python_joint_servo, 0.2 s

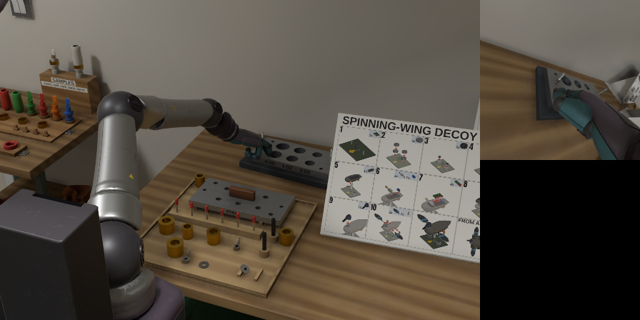R joints -26 70 -42 54 9 36 52, 792 16 30, 6 -4 -100, 77 -63 7, 13, tips 51 87 77, 15 117 117, 7 113 123, -10 40 58, -14 33 65. Torso joints 687. Base. Camera -686 -554 943, 81 32 -49, 37 -93 -1
arm.servo_j([-0.452, 1.228, -0.734, 0.944, 0.158, 0.620, 0.900])
arm.gripper.move(0.013)
arm.move_thumb(0.051, 0.087, 0.077)
arm.move_index(0.015, 0.117, 0.117)
arm.move_middle(0.007, 0.113, 0.123)
arm.move_ring(-0.010, 0.040, 0.058)
arm.move_little(-0.014, 0.033, 0.065)
torso.move(0.687)
base.move(0.000, 0.000, 0.000)

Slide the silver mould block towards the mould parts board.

arm.servo_j([-0.488, 1.219, -0.721, 0.966, 0.154, 0.594, 0.880])
arm.gripper.move(0.000)
arm.move_index(0.022, 0.079, 0.126)
arm.move_middle(0.009, 0.084, 0.124)
arm.move_ring(-0.010, 0.037, 0.058)
arm.move_little(-0.013, 0.034, 0.062)
base.move(0.000, 0.000, 0.001)
